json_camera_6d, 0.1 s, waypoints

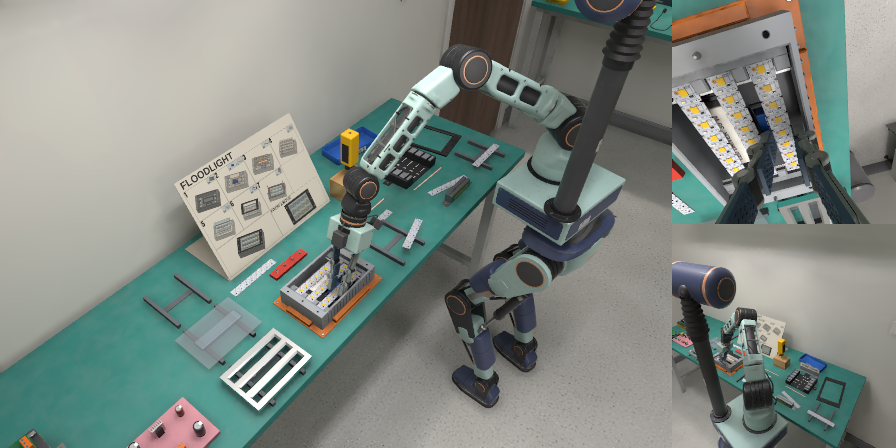R 6 154 1366, -19 88 44, 77 41 -49, 22. Base. Camera 1112, -1 -72 -69
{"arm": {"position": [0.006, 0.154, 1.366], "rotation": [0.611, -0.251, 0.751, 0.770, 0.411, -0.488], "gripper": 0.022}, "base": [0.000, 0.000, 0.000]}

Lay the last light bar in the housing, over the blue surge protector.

{"arm": {"position": [0.006, 0.154, 1.366], "rotation": [0.615, -0.254, 0.747, 0.768, 0.406, -0.494], "gripper": 0.032}, "base": [0.000, 0.000, 0.000]}
